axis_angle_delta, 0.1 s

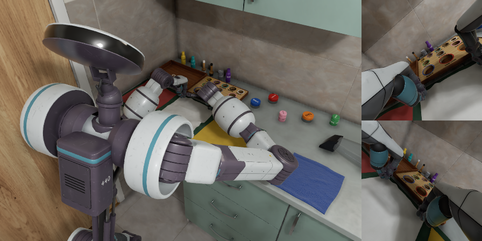R 741 -77 30, 13 3 -99, 99 10 13, 0, tips 17 57 150, 30 60 154, 3 60 154. L 787 116 30, 19 2 -98, -97 14 -19, 0, tips 19 -53 152, 30 -61 154, 5 -60 154. Base. Camera -394 -490 1004, 66 35 -66, 43 -90 -5

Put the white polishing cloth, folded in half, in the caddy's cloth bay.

right position: -0.6 0.2 1.7; rotation: -0.55 0.83 0.04 0.5; thumb: 0.5 0.2 -0.1; index: -0.1 -0.2 -0.2; middle: 0.2 0.1 -0.2
left position: -0.6 0.0 1.7; rotation: 0.24 0.97 -0.01 1.9; thumb: 0.4 -0.8 -0.3; index: -0.1 0.3 -0.2; middle: 0.0 -0.1 -0.1
base: 0.0 0.0 0.0
